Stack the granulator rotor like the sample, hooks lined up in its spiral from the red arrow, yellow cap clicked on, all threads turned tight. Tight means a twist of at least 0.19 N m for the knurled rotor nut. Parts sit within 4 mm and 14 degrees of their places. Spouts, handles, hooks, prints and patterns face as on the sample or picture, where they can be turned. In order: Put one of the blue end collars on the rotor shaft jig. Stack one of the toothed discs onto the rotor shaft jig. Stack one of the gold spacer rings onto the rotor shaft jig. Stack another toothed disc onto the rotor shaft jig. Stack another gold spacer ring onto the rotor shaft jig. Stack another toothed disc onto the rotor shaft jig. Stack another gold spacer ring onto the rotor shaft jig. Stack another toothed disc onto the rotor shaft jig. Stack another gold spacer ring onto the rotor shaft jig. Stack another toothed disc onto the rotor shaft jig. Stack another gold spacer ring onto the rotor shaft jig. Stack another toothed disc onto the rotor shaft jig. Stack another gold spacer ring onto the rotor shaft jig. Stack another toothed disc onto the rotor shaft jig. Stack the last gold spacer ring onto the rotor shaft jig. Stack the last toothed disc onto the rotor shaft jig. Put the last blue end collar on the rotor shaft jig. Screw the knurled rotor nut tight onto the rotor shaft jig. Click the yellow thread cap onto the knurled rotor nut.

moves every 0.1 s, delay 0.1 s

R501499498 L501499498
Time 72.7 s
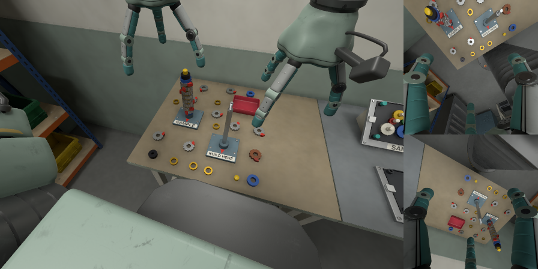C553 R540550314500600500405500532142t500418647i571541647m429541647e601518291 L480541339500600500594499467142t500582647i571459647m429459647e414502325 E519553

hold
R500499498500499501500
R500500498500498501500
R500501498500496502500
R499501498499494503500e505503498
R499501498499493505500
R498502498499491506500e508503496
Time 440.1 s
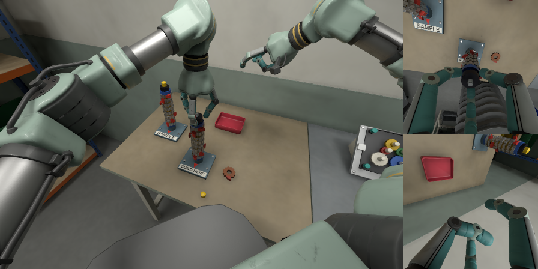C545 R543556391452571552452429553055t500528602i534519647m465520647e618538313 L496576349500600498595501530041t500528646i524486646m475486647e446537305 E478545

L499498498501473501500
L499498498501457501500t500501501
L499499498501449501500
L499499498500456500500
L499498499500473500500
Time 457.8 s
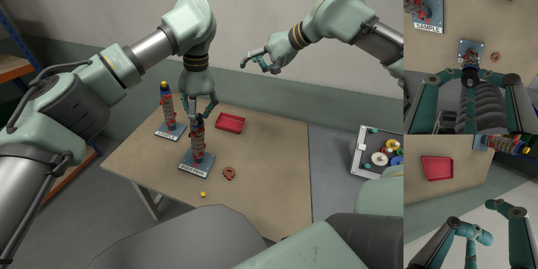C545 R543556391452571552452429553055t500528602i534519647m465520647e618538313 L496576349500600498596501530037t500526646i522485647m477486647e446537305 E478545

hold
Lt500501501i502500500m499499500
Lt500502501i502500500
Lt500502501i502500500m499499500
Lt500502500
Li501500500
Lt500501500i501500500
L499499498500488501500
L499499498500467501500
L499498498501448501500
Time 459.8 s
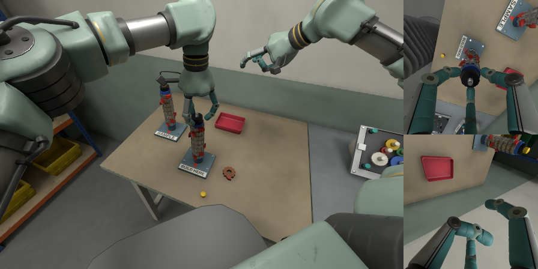C545 R543556391452571552452429553055t500528602i534519647m465520647e618538313 L496576349499600499433501574043t500529646i525485647m475485647e445519300 E478545

L499499498500435500500e504502502
L500498498500435500500e503503501
L499498498500435501500e503504501
L499498498500435501500e504503501
L499499498500435501500e504502501
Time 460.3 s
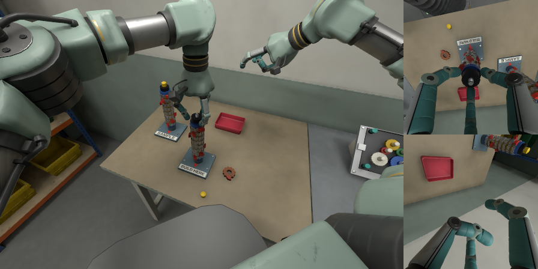C545 R543557391452571552452429553055t500528602i534519647m465520647e618538313 L496576349500600498401499485043t500529646i525485647m475485647e446519300 E478545

L500499498501434501500e503501500
L500499498501434501500e503503501
L499499499501434501500e504502501
L499499499500435500500e504502501
L499498498500435500500e503502501
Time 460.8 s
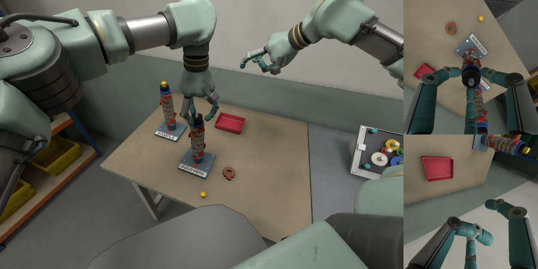C545 R543557391452571552452429553055t500528602i534519647m465520647e618538313 L496576349499600499459498409043t500529646i525485647m475485647e446519300 E478545

L499498498500435501500e503503500
L499499498500435501500e503504501
L499499498500435501500e504503501
L500499498501435501500
L499498498501434501500e507491497
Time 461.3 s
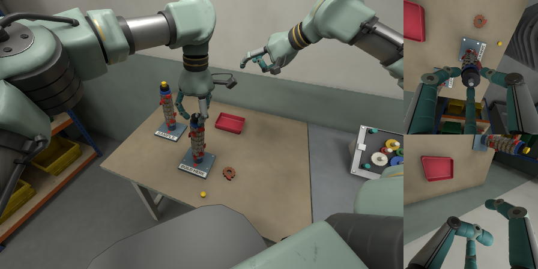C545 R543557391452571552452429553055t500528602i534519647m465520647e618538313 L496576349500600498554498416043t500529646i525485647m475485647e446518300 E478545

L499498498501434501500
L499499498500435501500
L499499498500447500500
L500499498500468500500
hold
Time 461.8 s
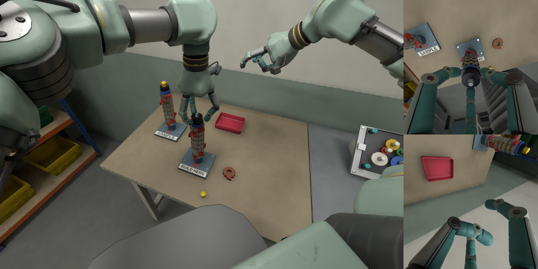C545 R543556391452571552452429553055t500528602i534519647m465520647e618538313 L496576349500600498600500493043t500529646i525485647m475485647e449512297 E478545

hold
L499498499
hold
hold
L499499498
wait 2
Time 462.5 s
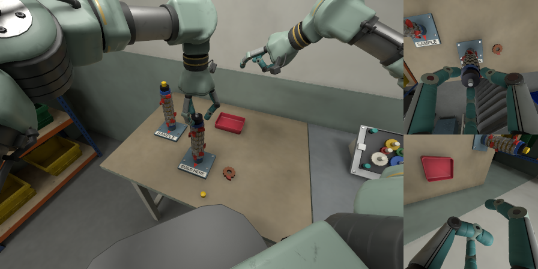C545 R543556391452571552452429553055t500528602i534519647m465520647e618538313 L496576349500600498600500498043t500529646i525485647m475485647e449512297 E478545

L499500498
hold
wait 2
Lt500496500i496502500m504502500
Lt500495500i496503500m505503500
Lt500495500i496503500
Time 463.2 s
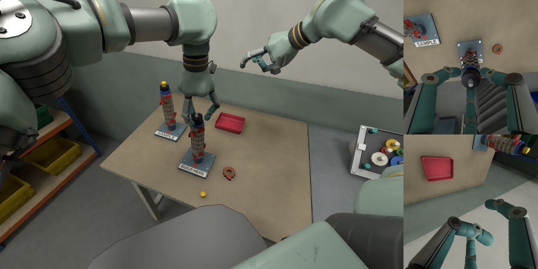C545 R543556391452571552452429553055t500528602i534519647m465520647e618538313 L496576349500600498600500498039t500527646i524486647m476486647e449512297 E478545

Lt500495500i495503500m505503500
Lt500497500i498501500m502501500
Lt500490496i488507494m513508494
Lt500482491i477513487m524514486
Lt500479489i474514484m527516483
Lt500481490i476513485
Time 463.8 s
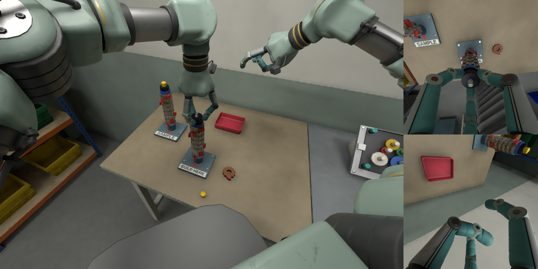C545 R543556391452571552452429553055t500528602i534519647m465520647e618538313 L496576349500600498600500498028t500522646i519490646m480489647e449512297 E478545

Lm526515484
hold
Lm526515483
L499498498501504500500
L499498498501523500500t500480490i475513485m527516483
L499498498500544499500
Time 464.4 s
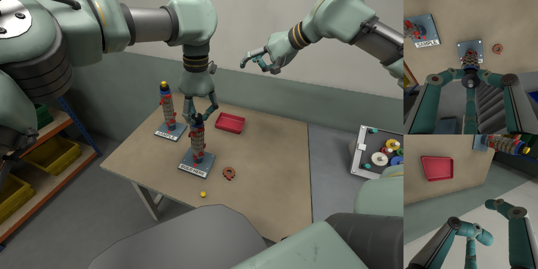C545 R543556391452571552452429553055t500528602i534519647m465520647e618538313 L496576349499600499600501491028t500522646i519490646m480489646e448512297 E478545

L499498498500560499500
L499498498500565499500
L499498498500567499500
L499498498500567499500
L499498498500567499500
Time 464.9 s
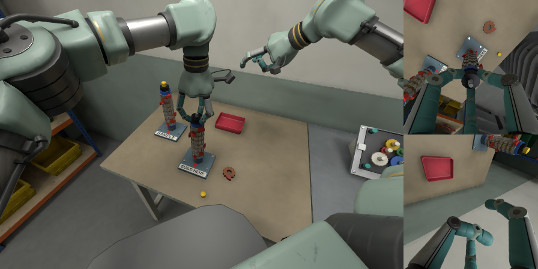C545 R543556391452571552452429553055t500528602i534519647m465520647e618538313 L496576349500600498549499413028t500522646i518490646m480489646e445521301 E478545

L499498499500567499500
L499498499500567499500t500479489i474514483m529516481
L499497499500567499500t500476487i471515480m532518478
L499497499500567499500t500473485i468516477m534519475
L499497499500567499500t500473484m534519474e508524506
